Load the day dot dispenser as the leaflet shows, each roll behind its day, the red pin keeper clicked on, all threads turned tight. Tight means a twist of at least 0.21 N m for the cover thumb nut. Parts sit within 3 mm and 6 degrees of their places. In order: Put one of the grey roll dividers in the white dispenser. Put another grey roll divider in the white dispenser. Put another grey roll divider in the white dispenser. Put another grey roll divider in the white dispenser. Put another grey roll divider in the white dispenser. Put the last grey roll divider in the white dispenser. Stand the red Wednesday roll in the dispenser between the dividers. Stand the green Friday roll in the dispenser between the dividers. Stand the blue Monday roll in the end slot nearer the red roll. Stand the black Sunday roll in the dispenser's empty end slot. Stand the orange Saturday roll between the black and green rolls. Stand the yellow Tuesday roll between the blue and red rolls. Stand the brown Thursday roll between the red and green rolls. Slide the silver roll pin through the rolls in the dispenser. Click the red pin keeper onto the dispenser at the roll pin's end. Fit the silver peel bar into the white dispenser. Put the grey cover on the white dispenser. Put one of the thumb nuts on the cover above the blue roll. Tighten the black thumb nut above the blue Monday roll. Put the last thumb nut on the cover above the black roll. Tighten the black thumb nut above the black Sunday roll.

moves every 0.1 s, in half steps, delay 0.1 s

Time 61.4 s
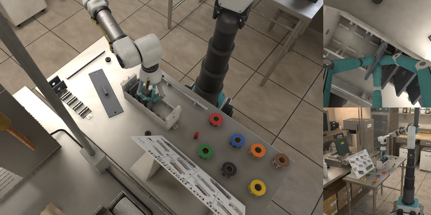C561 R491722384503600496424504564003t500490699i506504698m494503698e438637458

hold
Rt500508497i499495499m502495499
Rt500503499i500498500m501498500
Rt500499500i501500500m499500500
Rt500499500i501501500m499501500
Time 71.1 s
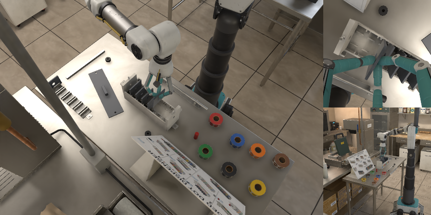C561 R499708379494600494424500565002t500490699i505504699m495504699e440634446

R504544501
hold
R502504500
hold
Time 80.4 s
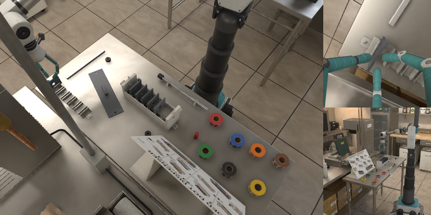C561 R377727413499600500576500435021t500483700i515508700m485509700e434631480

R504524501
R504520501
R504514501
hold
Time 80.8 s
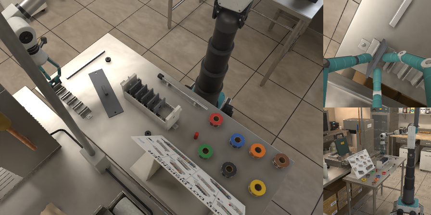C561 R377732413500600500576500435021t500483700i515508700m485509700e434633479

hold
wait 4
R502494502
hold
hold
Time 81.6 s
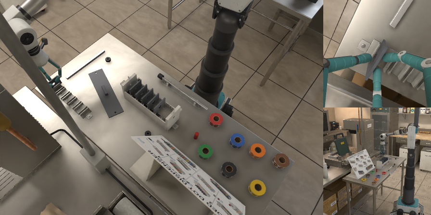C561 R377733413499600500576500435021t500483700i515508700m485509700e434633479

R504496501
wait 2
Rt500505500i496497500m505497500
hold
Rt500505500i496498500m505497500
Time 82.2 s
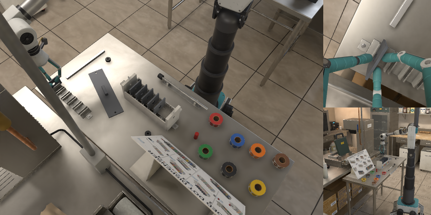C561 R377732413499600500576500435014t500487700i512506700m489507700e434633479

Rt500505500i495498500m505497500
Rt500505500i495498500m505497500
Rt500501500i495497500m501499500
Ri495496499
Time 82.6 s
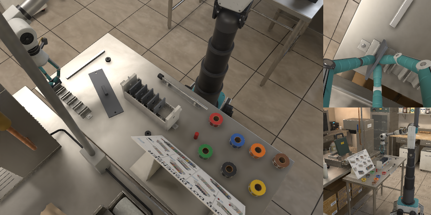C561 R377732413499600500576500435006t500490700i507505700m493505700e434633479

Ri495496499
Rt500507497i495496497m507495497
Rt500512496i492494496m512493495
Ri492494495
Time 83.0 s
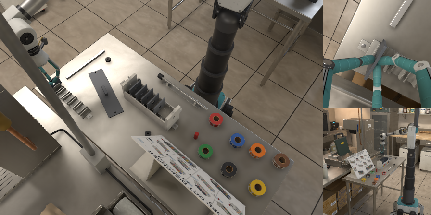C561 R377733413499600500576500435003t500490699i505504699m494504699e434633479

Ri491493496m510493496
hold
hold
R504464501
R504428501
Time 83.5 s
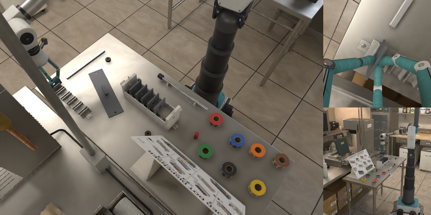C561 R377732413499600500576500435002t500491699i504504699m495504699e434632479

R508384500
R520366498
R547368489
R580388480500500500500
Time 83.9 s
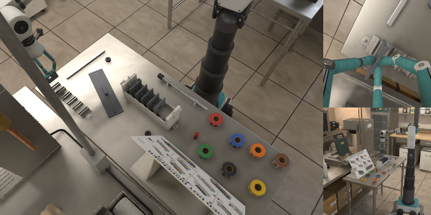C561 R379714413499600499576501435002t500491699i504504699m495504699e432624486

R614424470e497470531
R635458463498500500500
R647484461
R650494458498500500500
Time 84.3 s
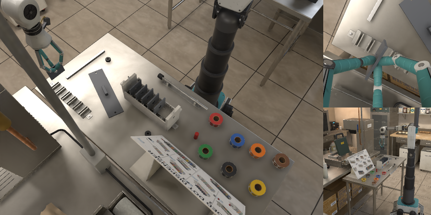C561 R398701407498600499576501435002t500491699i504504699m495504699e432620491

R651498460
R650498458498500500500
R650498458
R650498458498500500500
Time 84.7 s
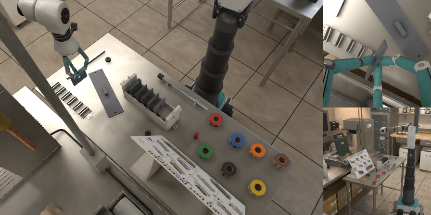C561 R423701399496600498576501435002t500491699i504504699m495504699e432622488

R651498460498500500500
R651498460e503522448
R651498460498500500500
R648498458498500500500
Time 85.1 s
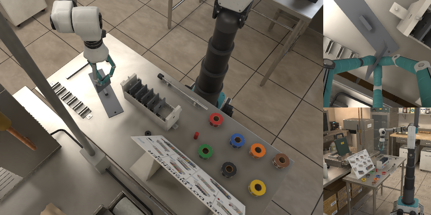C561 R449702391496600497576501435002t500491699i504504699m495504699e432627478

R648498458498500500500
R648498458498500500500
R651498460498500500500
R651498460498500500500
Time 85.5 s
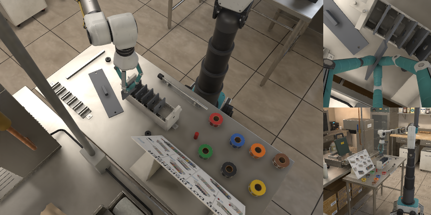C561 R475702383495600495576501435002t500491699i504504699m495504699e436634461

R647500461498500500500m509492496e544532394
R637504463
R608524471498500500500
R576548481
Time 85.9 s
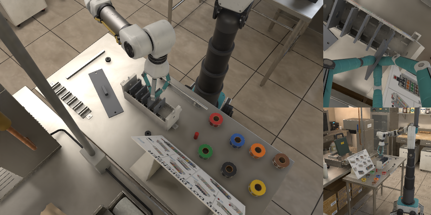C561 R499702375494600495576501435002t500491699i504504699m495504699e445640442

R539564493498500500500
R516564498
R504544501
R502522502
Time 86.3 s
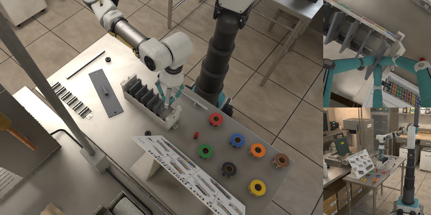C561 R506713373494600494576501435002t500491699i504504699m495504699e448645440

hold
hold
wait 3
R502498500
hold
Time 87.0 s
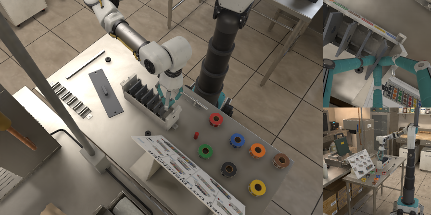C561 R506715373494600494576500435002t500491699i504504699m495504699e448646441

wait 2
R504500501501500504500
R506504501501500506500m510493496
R506508501
R504512501
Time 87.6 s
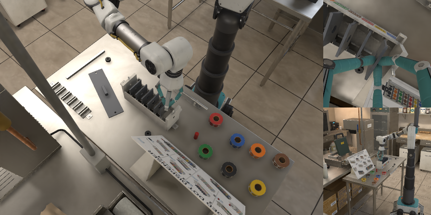C561 R506715373492600494576502435002t500491699i504504699m495504699e449646439

R505510503
R505506505
R504502501502500500500
R502504500503500497500
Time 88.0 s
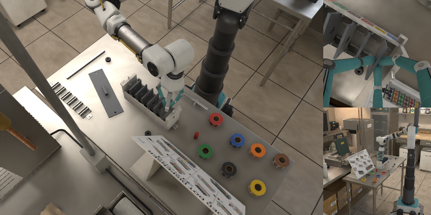C561 R507717374492599494576502435002t500491699i505504699m495504699e449647440

R499506494507500494500
R497506495508500492500
R497504495
hold
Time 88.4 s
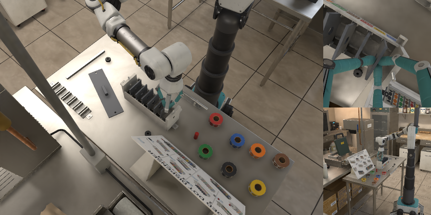C561 R506719373495600498576502435002t500491699i505504699m495504699e450647440

hold
hold
R502508500
R502518500502500500500
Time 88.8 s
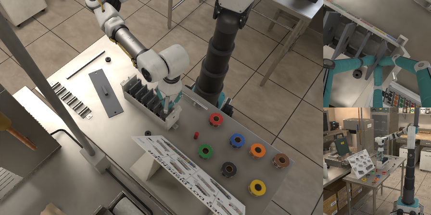C561 R506719373496600499576502435002t500491699i505504699m495504699e450647440

hold
R502508502
hold
hold
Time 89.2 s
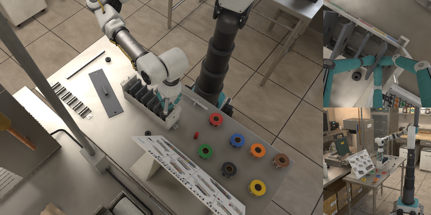C561 R506722373496600500576503435002t500491699i505504699m495504699e450648440

hold
Rt500507498i493495497m507495497
Rt500502499i498498499m502498499
Rt500499500i501500500m499500500
Rt500499500i501501500m499501500
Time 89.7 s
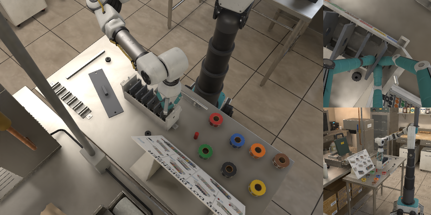C561 R506722373496600500576503435004t500489700i505505699m494505700e450648440

Rt500499500i502501500m498501500
Rt500498500i502501500m498501500
Rt500494500i507503500m494503500
Rt500492500i509504500m492504500
Rt500496500m493503500
